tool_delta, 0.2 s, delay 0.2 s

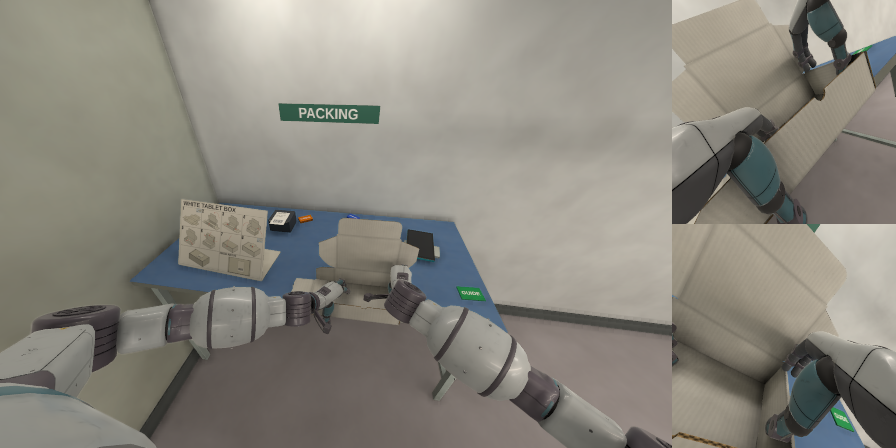R 224 668 531, 16 95 28, 27 -32 91, 82, tips 21 7 153, 30 110 155, 6 109 155. L 4 750 519, 18 96 22, -51 28 -81, 118, tips 22 9 152, 30 -129 153, 6 -130 154. Base. Head 17 36. Camera 1551, 0 58 82, 100 0 0

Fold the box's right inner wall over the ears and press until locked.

R498496515507496500485t495502500i501470499m500500500 L498502513494501499496t501500499i500500500m499508502 B500500500
